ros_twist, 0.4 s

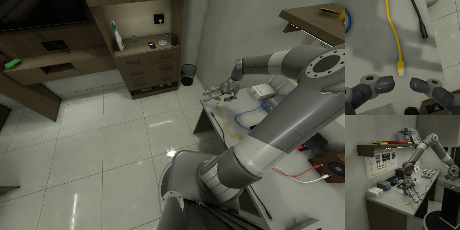R 580 -89 85, 0 3 -100, -6 100 3, 22, tips 0 -24 158, 30 125 157, 0 21 160, -30 124 157. Base. Camera 7 169 741, 51 9 -86, 18 -98 0

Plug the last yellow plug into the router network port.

twist: {linear: {x: -0.037, y: -0.010, z: -0.042}, angular: {x: 0.01, y: 0.00, z: 0.28}}
gripper: {position: 0.023}
thumb: {thumb_x: 0.000, thumb_y: 0.000, thumb_z: 0.000}
index: {index_x: 0.000, index_y: 0.000, index_z: 0.000}
middle: {middle_x: 0.000, middle_y: 0.000, middle_z: 0.000}
ring: {ring_x: 0.000, ring_y: 0.000, ring_z: 0.000}
cmd_vel: {linear: {x: 0.000, y: 0.000}, angular: {z: 0.000}}
